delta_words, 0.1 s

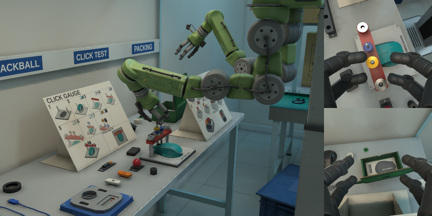R 116 197 1882, -57 74 35, 53 0 85, 74, tips 18 -45 146, 18 45 147, -18 45 147, -18 -45 147. L -12 405 1355, 39 83 39, 69 2 -73, 31, tips 19 24 130, 18 -23 129, -18 -24 129, -18 23 130. Base. Camera 562, 0 25 97, 100 -1 0

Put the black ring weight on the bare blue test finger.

R right 0 open 1t500500500i500500500m500499500r500500500 L left 7 down 18 near 40 tipnear 5 cw 20 tipleft 7 open 4t500502501i500499501m500498501r500501501 B500500500
